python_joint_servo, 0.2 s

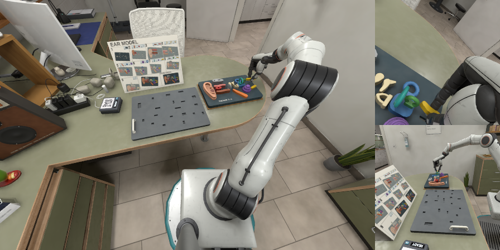R joints 30 35 69 18 59 -74, 748 -272 85, 3 2 -100, 98 21 3, 0, tips 21 51 177, 23 79 178, 9 64 89, -14 60 79, -31 60 72. Torso joints 297. Camera 13 155 602, 56 0 -83, 0 -100 0
arm.servo_j([0.530, 0.611, 1.207, 0.311, 1.036, -1.296])
arm.gripper.move(0.000)
arm.move_thumb(0.021, 0.051, 0.177)
arm.move_index(0.023, 0.079, 0.178)
arm.move_middle(0.009, 0.064, 0.089)
arm.move_ring(-0.014, 0.060, 0.079)
arm.move_little(-0.031, 0.060, 0.072)
torso.move(0.297)

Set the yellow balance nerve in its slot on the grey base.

arm.servo_j([0.530, 0.613, 1.217, 0.320, 1.024, -1.301])
arm.move_thumb(0.022, 0.064, 0.173)
arm.move_index(0.025, 0.066, 0.174)
arm.move_ring(-0.014, 0.061, 0.079)
arm.move_little(-0.030, 0.059, 0.072)
